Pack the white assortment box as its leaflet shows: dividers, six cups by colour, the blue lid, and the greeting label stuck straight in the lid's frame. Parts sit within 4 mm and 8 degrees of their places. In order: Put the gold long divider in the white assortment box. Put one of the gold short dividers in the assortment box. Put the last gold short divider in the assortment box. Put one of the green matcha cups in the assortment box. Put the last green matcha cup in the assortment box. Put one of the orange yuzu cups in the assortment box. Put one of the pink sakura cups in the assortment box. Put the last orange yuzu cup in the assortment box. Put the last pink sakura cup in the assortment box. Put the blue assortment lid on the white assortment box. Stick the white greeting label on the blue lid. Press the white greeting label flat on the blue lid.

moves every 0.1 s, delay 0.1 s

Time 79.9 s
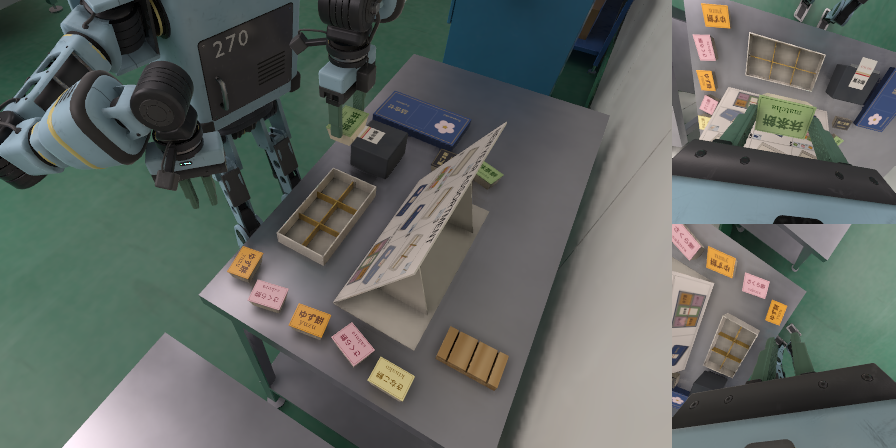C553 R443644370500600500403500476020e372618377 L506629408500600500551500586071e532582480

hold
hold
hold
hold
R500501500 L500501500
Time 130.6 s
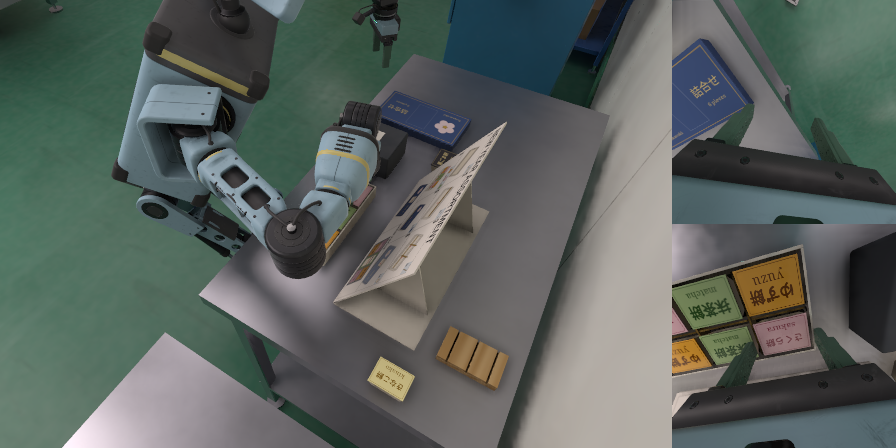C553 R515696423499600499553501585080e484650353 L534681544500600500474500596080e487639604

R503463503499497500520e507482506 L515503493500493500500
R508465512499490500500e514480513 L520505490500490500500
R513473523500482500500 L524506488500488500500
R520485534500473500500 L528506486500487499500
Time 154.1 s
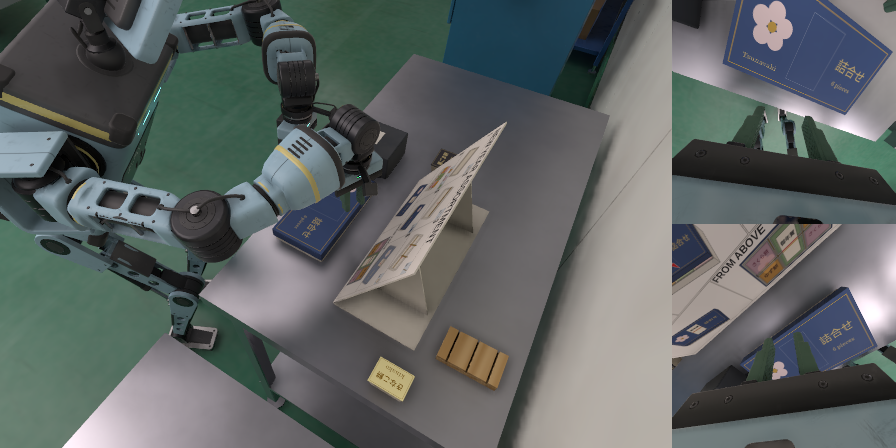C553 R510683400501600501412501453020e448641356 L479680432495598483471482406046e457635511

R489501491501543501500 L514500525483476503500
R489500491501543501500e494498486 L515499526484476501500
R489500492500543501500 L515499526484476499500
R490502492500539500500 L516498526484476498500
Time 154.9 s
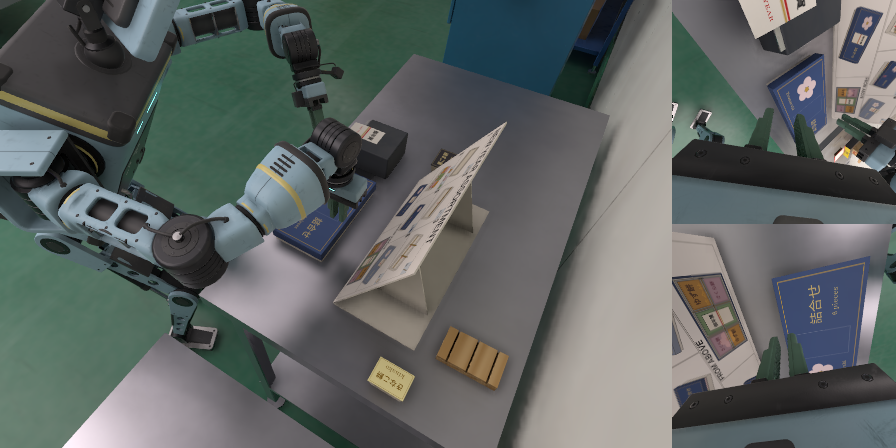C553 R502686394501600501414500551012e443643345 L493679455525579444533438428030e446647551

L518497529486476491500e477507531
L518497530487476490500
L518497530488476489500
L516501528490478489500
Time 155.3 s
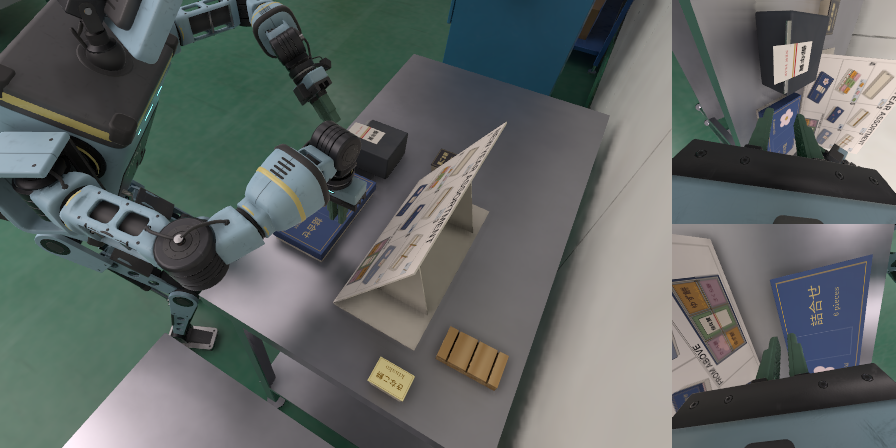C553 R502687394501600501414500552012e443644344 L500678467556562444544421457030e436651565

L513506523493482491500
L508512514496489494500
L503516506
L501512501
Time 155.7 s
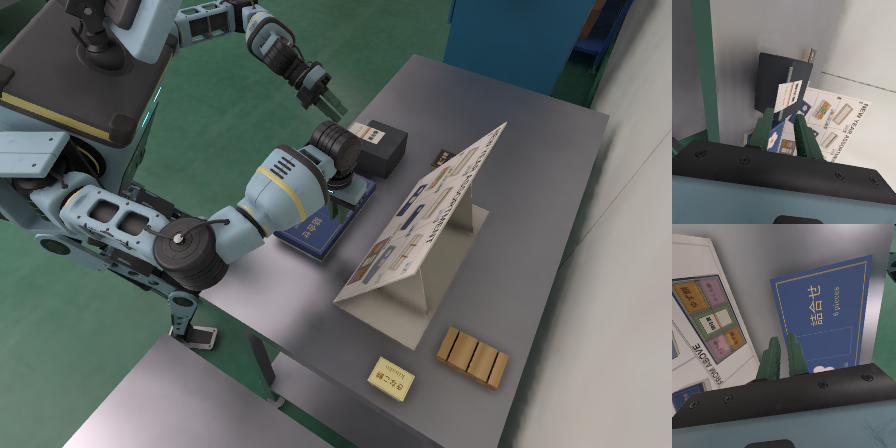C553 R502687394501600501414500552012e443644344 L505681476573550453543413474030e431658570

hold
hold
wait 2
L503501499500499500500
L508502499
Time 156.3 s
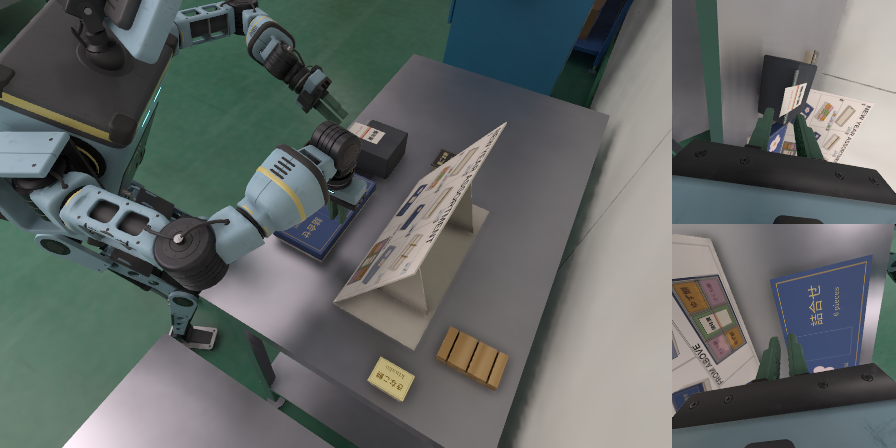C553 R502687394501600501414500552012e443644344 L505683476573550453542413474030e430660570

L513504497e507499493
L516505496501499500500e509500491
L515506494e509502491
L512507494e507504492
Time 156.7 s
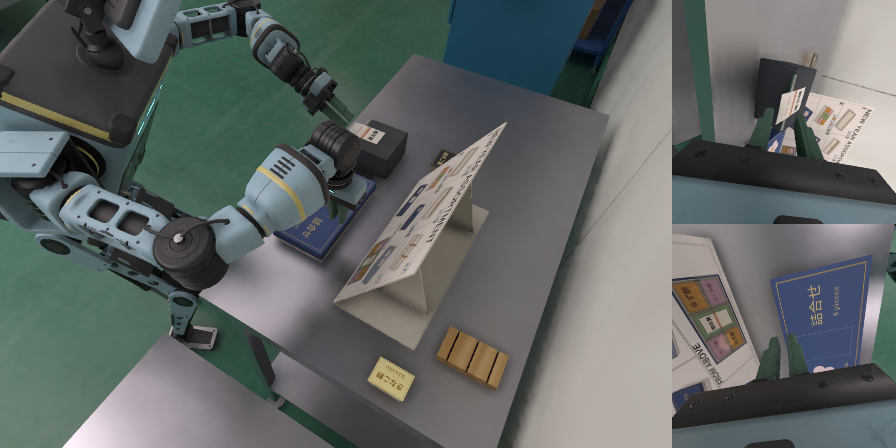C553 R502687394501600501414500552012e443644344 L510685475574550455543413474030e433661567

L508506495e505503494
L505504497
hold
L501500499
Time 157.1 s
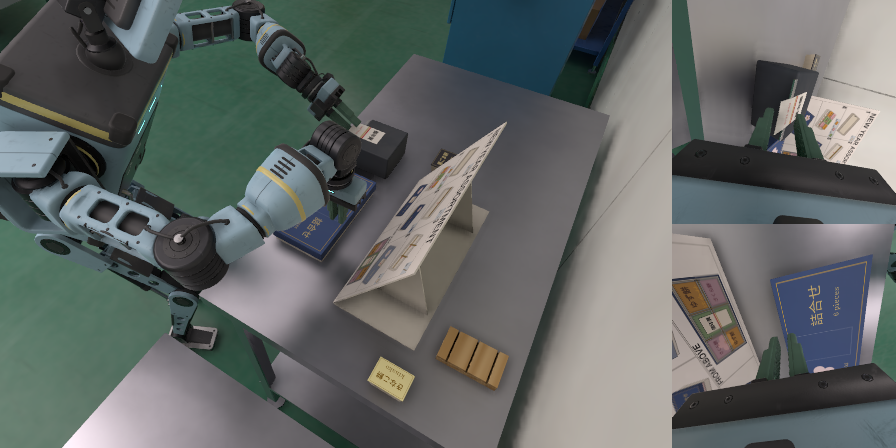C553 R502687394501600501414500552012e443644344 L514687472574550455543414474030e436662564

L500500500500500499470
hold
hold
hold
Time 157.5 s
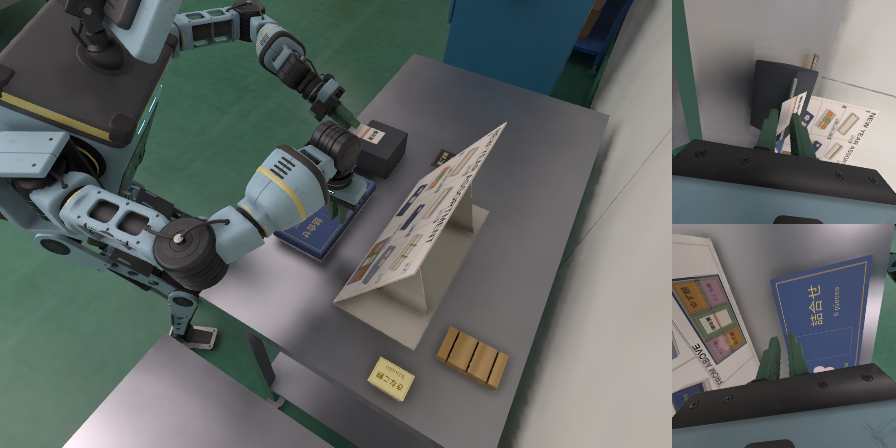C553 R502687394501600501414500552012e443644344 L514687472574550455542413474010e436662564

hold
L500500500
hold
hold
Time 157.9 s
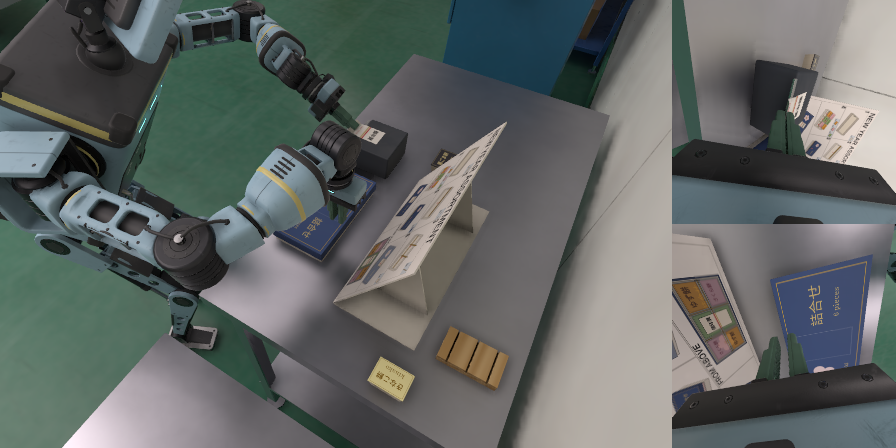C553 R502687394501600501414500552012e443644344 L514687472574549455542413475000e436662564

L500496500
L500491500
L500482500
L500475500
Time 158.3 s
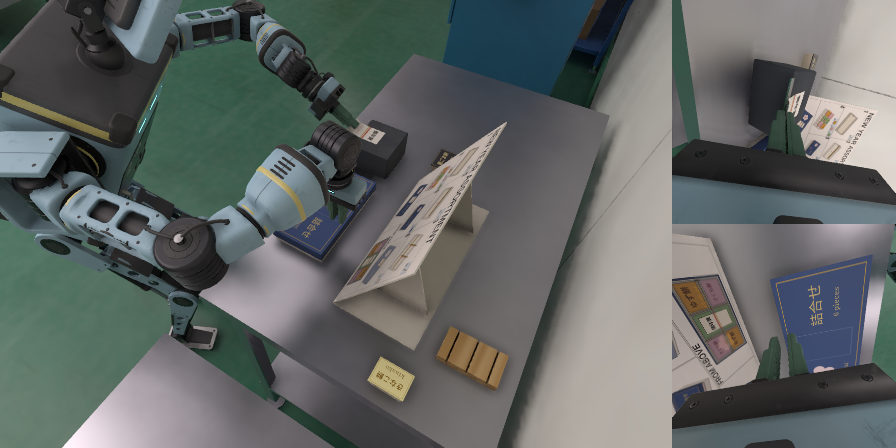C553 R502687394501600501414500552012e443644344 L514686472574550455543413475000e436661564

L499469499500500500500e503482500
L499468496e505480498
L497473488
L494480479
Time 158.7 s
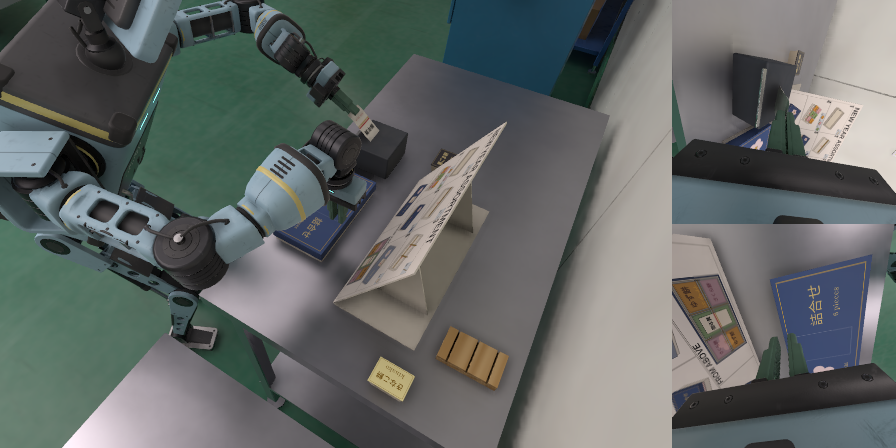C553 R502687394501600501414500552012e443644344 L514673472574549455542413474000e437655564

L490487469
L487494462
L486497458e520499469
L486498456e520497466
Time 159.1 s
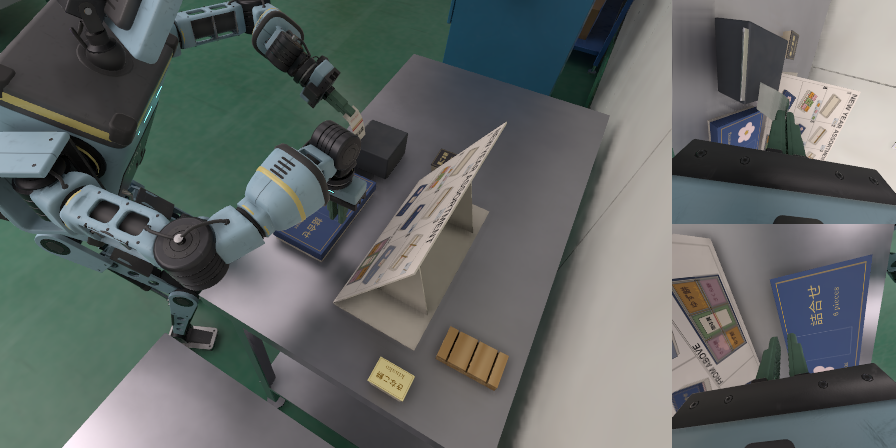C553 R502687394501600501414500552012e444644344 L510668460574550455542413474000e444653555

L486498456e519498464
L486499456500501500500e517500463
L486499456e515499462
L485499456e513498461
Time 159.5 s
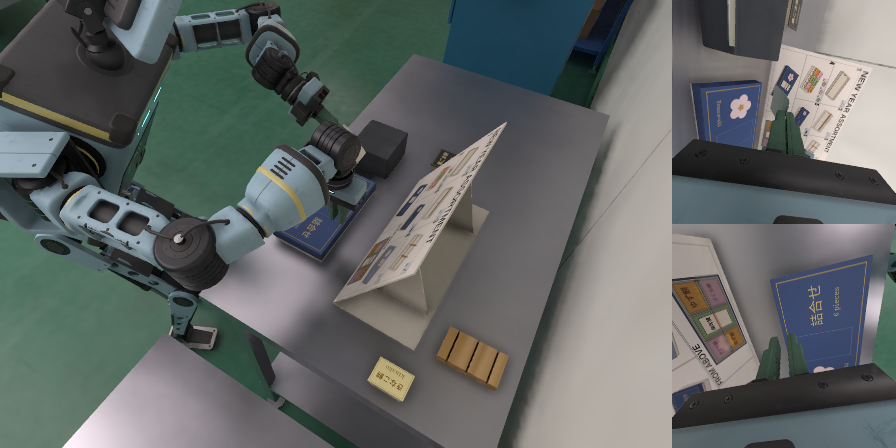C553 R502687394501600501414500552012e443644344 L504667441574550454542413474000e452652540

L485499456e511507458
L486499457e508516455
L487504462e504524458
L489509469500500499500e501521467
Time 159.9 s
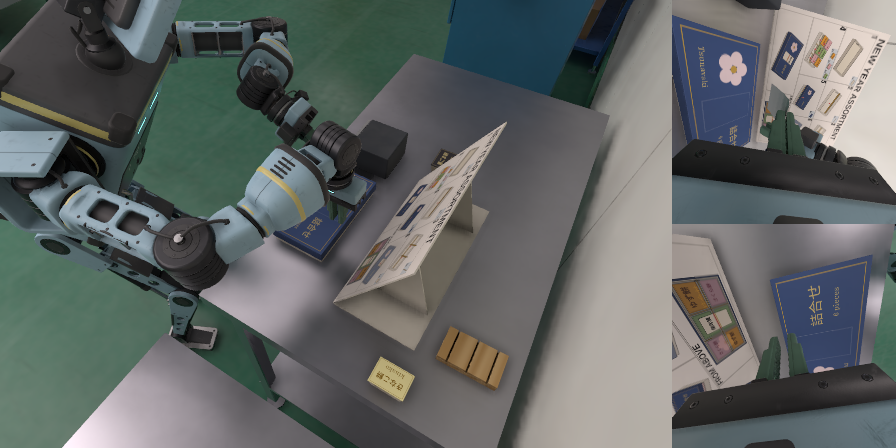C553 R502687394501600501414500552012e443644345 L498667422573550454543414474000e457655522

L493520481e498523481
L497527491e495530491
L499529498e494528499
L498525500e494522503
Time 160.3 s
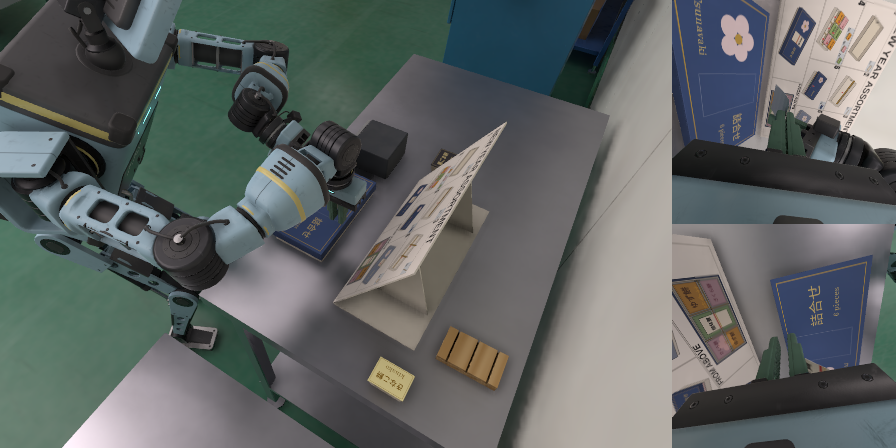C553 R502687394501600501414500552012e443644344 L495674413574550455542413474000e456666512

L495518503e495517504
L493513504e495516504
L494508504e495514503
L496505503e495512502
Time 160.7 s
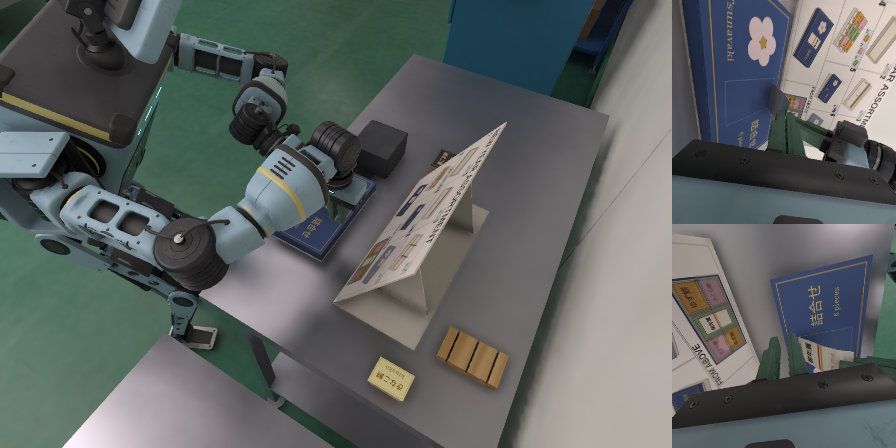C553 R502687394501600501414500552012e443644344 L493683414574550455542413474000e454674513

L498504502e497508501
hold
hold
hold
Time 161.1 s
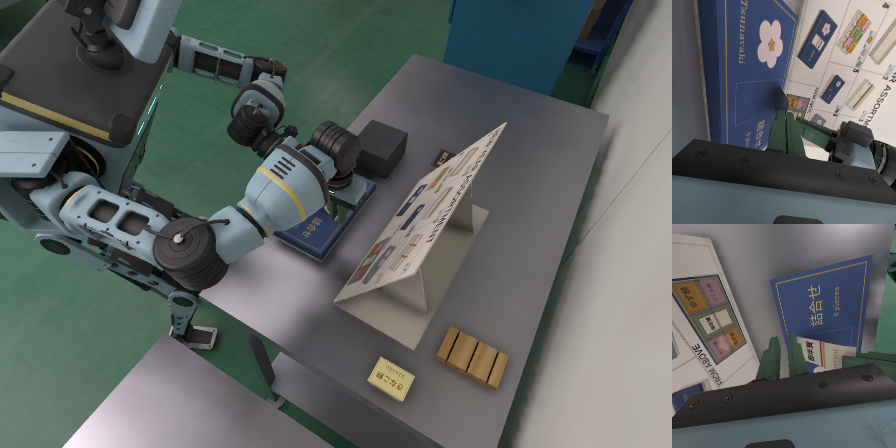C553 R502687394501600501414500552012e443644344 L492684415574550454542413474000e452678513

hold
L500500501
L501500502
L501500503500501501500
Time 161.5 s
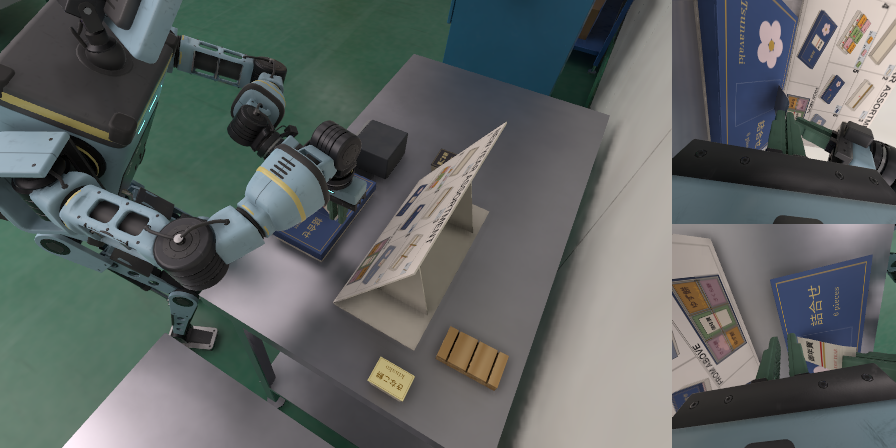C553 R502687394501600501414500552012e443644344 L492684415574550455542413474000e452678514

L501500503
hold
hold
hold
hold
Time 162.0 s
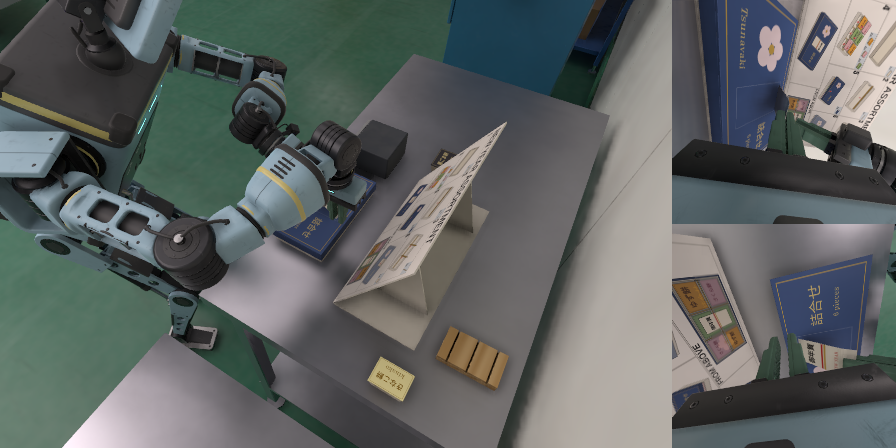C553 R502687394501600501414500552012e443644344 L492684416573550454543414473000e452677515

hold
L500500500500500499500
L500501500
L498504501
L496507502
L496508503
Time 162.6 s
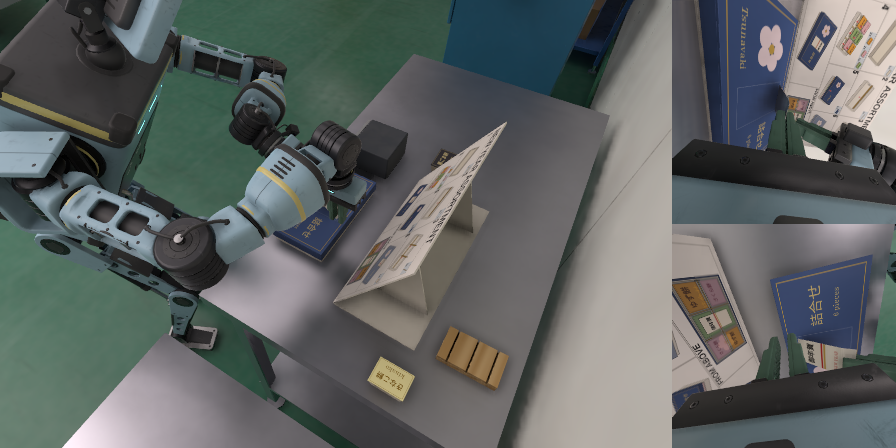C553 R502687394501600501414500552012e443644344 L492685416574550454542413473000e452678515

L496508503
L496508503
L497509502
L497509502
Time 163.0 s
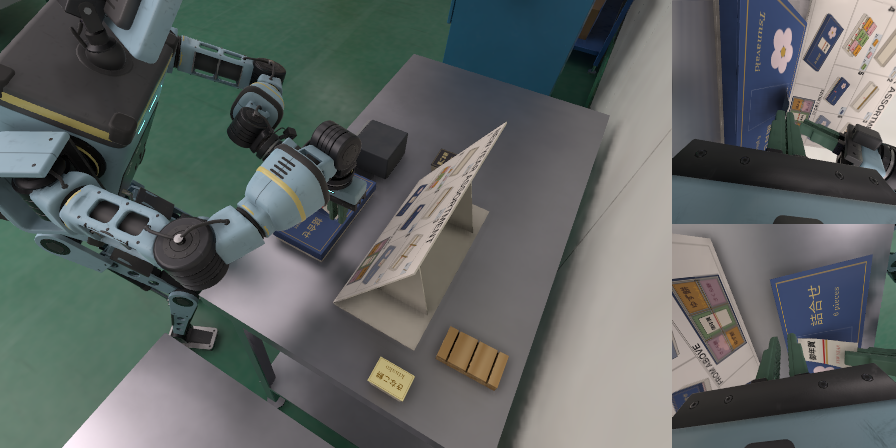C553 R502687394501600501414500552012e443644344 L490688417574550454542413473000e451681517

L498509501e495510501
L499507501e494512499
L499504500500499500512e495511498
L499501500e497507498
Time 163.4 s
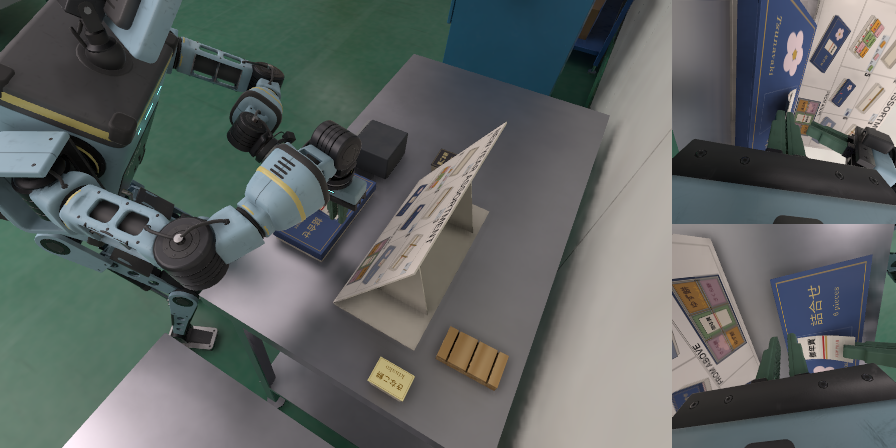C553 R502687394501600501414500552012e443644344 L489692418574550454542413474000e449685517

hold
L500500500
hold
hold
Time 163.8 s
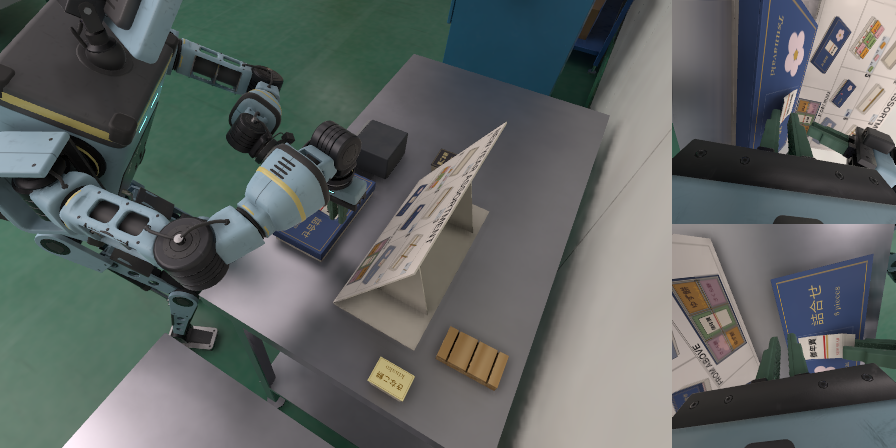C553 R502687394501600501414500552012e443644344 L489692418574549455542413474012e448686516

hold
L498499502
L495496504
L490493506
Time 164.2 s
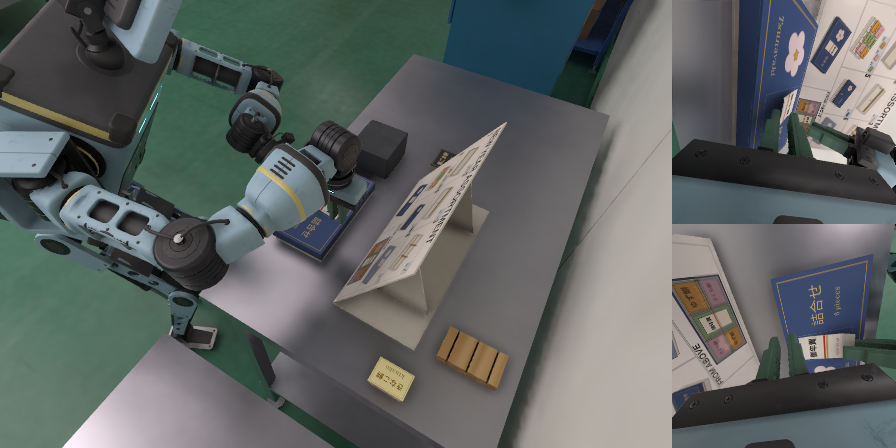C553 R502687394501600501414500552012e443644344 L489692418574549455542413474012e448686517

R500500501500500500524 L486489508500500500538
R499501505 L482481511e503493507
R497503511 L481473512e506488506
R494507522500501501500 L481468512e507486503
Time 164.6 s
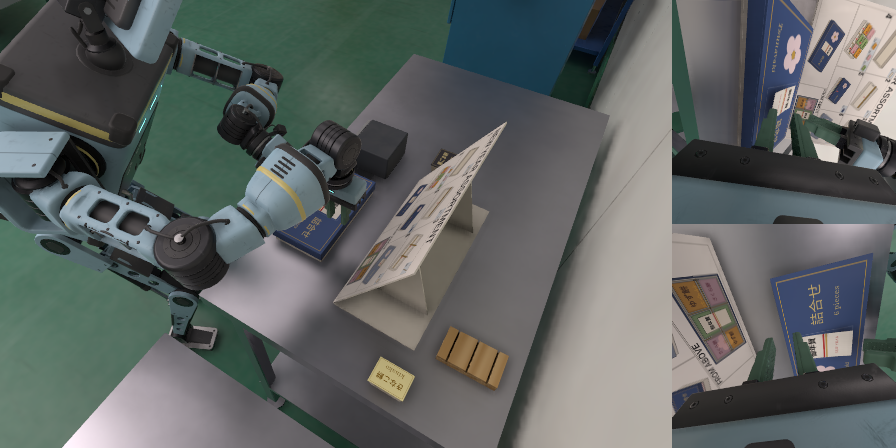C553 R502687395501600501414500552033e444644345 L483687421574549454542413474028e448685519

R491510530 L481468512e507485500
R490511533 L486474509
R491512530499501500500 L491484505
R494513520 L496493502
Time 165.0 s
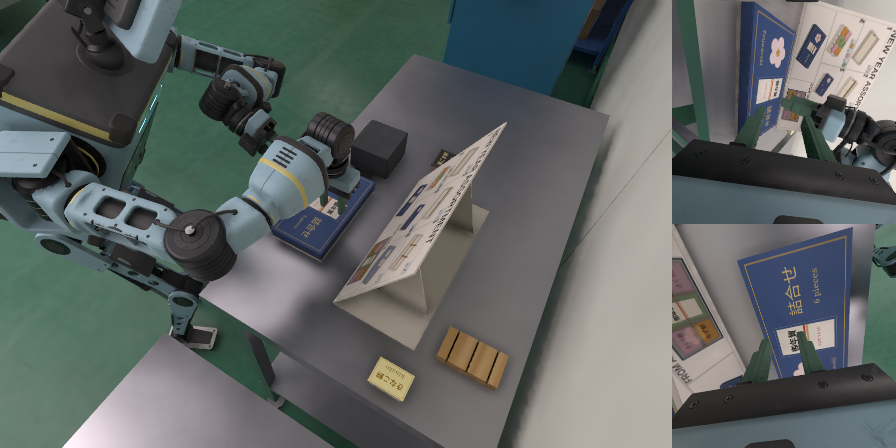C553 R499691406500600501415500552036e446646350 L475674426574549454542413474050e451679519

R497513510 L499498501
R500512503
R500510501
R500507500 L500500500
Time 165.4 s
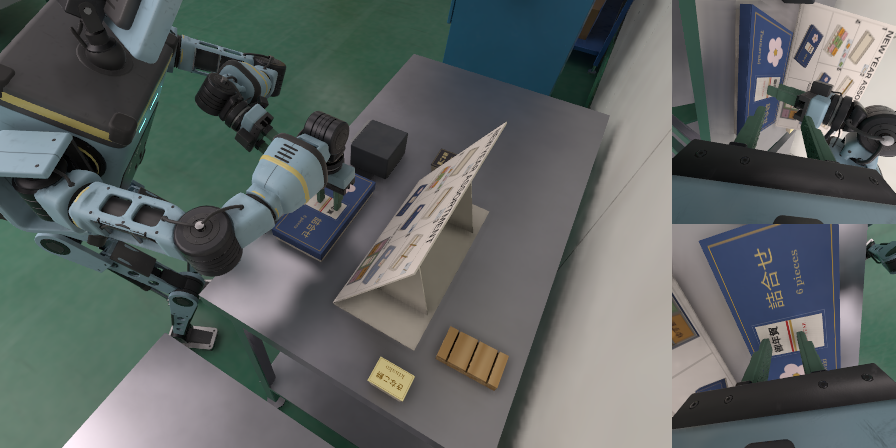C553 R497696412500600499415500553036e448649353 L474672427574549454542413474050e451679519

R500504500
hold
R500501500
R500497500e500495500
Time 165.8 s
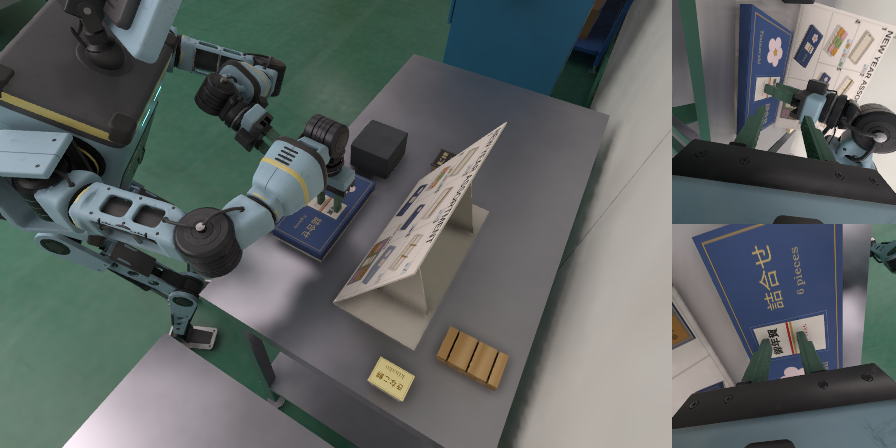C553 R497698412500600500415500553036e448649353 L474672427574549455542413474050e451679519

R499492500e499492498
R491492505
R483498510
R487503508
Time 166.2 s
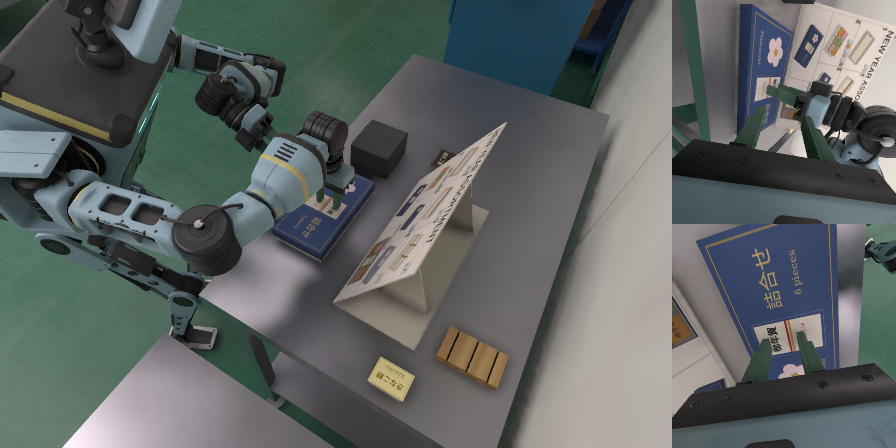C553 R496696412500600500415500553036e447648353 L474673427574549455542413474050e451679519

R495507503
R499507500
R500505500
hold
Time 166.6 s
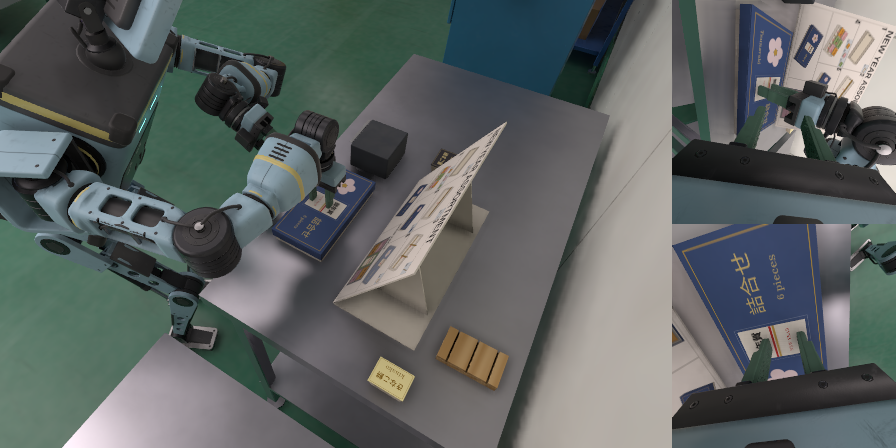C553 R492698415500600499415500553036e447649353 L474672427574549455542413474050e451679519

R500501500
R500497500
R500490500500500500524
R500480500
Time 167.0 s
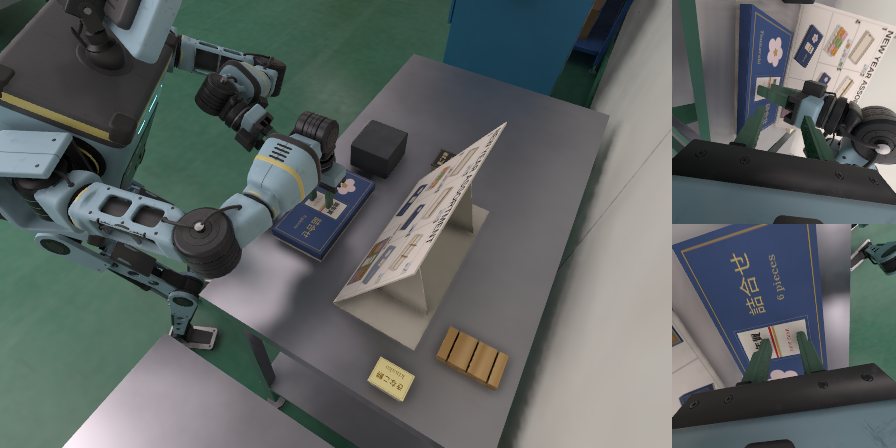C553 R492697415500600500415500553036e447649353 L474672427574549455542413474050e451679519

R500472500
R501466500
R500462500
R500462500
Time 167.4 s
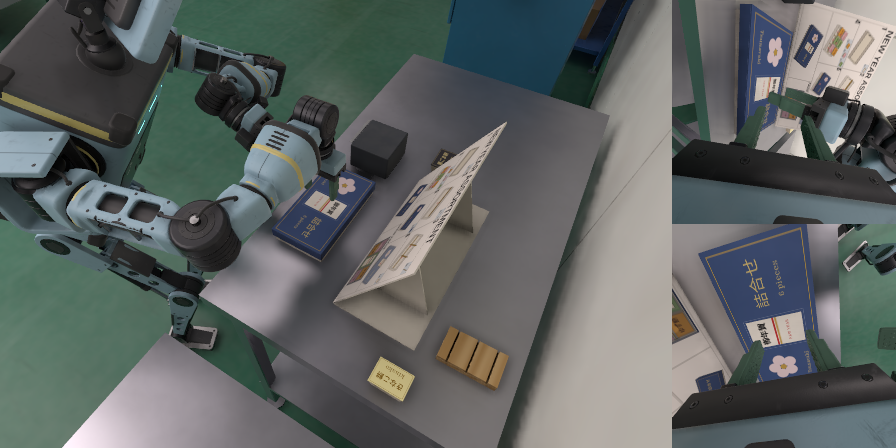C553 R492686415500600500415500553060e447643353 L474672427574549455542413474050e451679519

R500466500e499477504
R500475500e498478503 Le500500500
R500485500e498483502
R500494500
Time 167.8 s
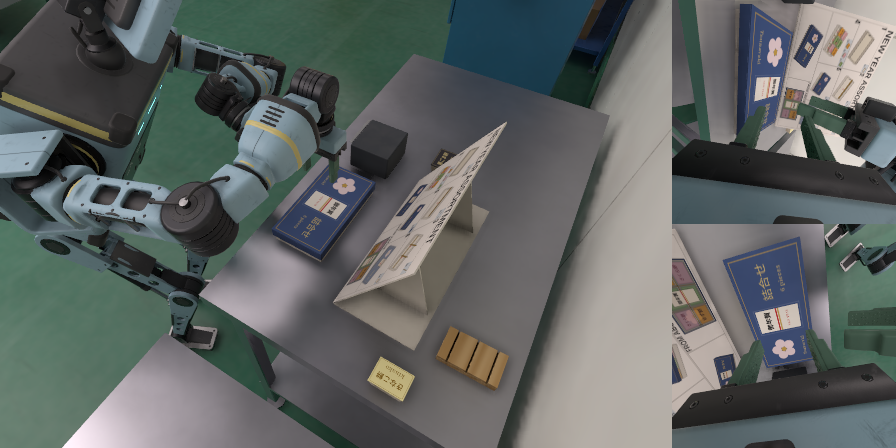C553 R492672415500600500415500553060e447634355 L474672427574549455542413474050e451679519

hold
hold
hold
hold
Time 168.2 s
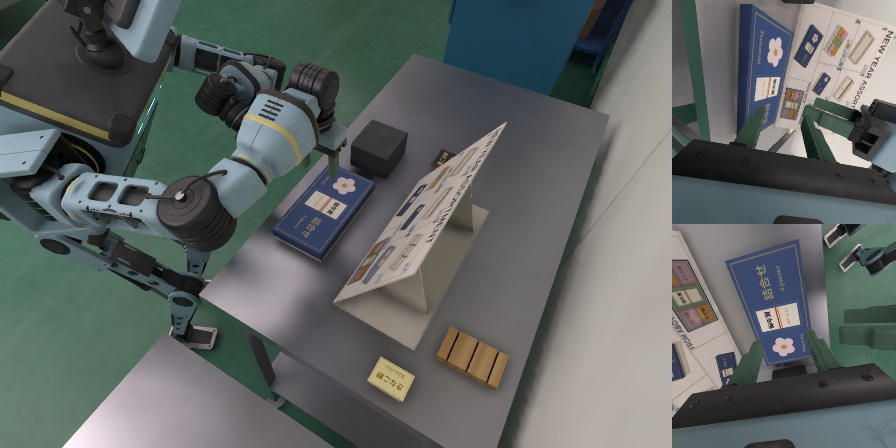C553 R492670415500600500415500553060e447632355 L474672427574549455542413474050e451679519

hold
hold
hold
hold
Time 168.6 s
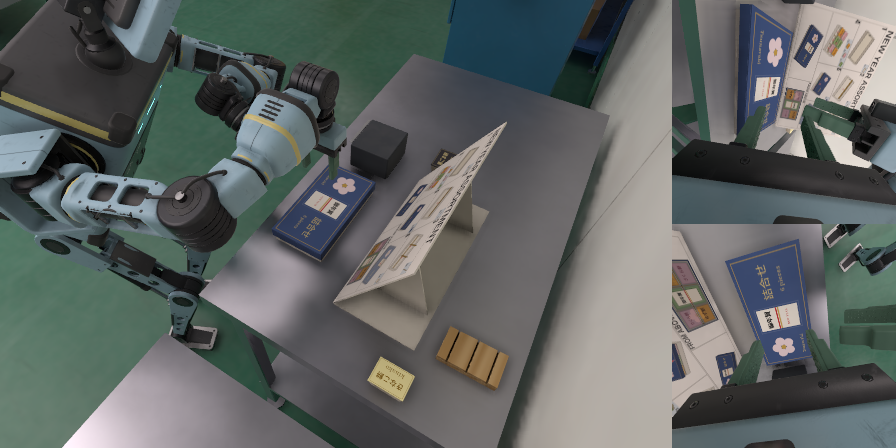C553 R492670415500600500415500553060e447632355 L474672427574549455542413474050e451679519

hold
hold
hold
hold
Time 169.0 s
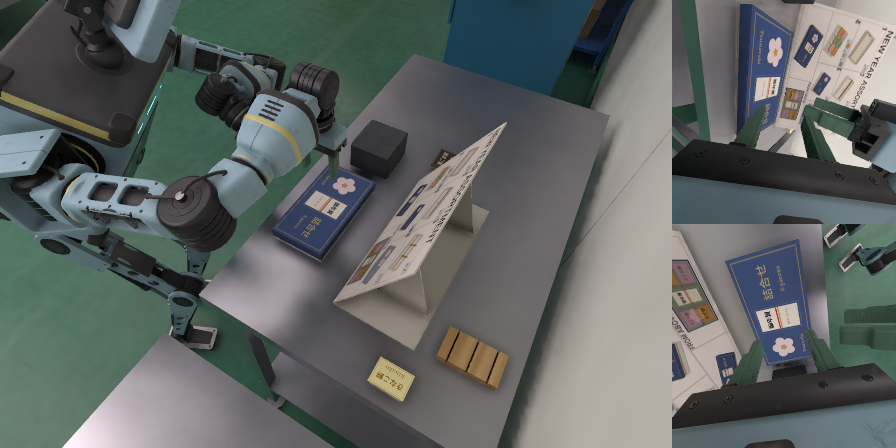C553 R492670415500600500415500553060e447632355 L474672427574549455542413474050e451679519

done
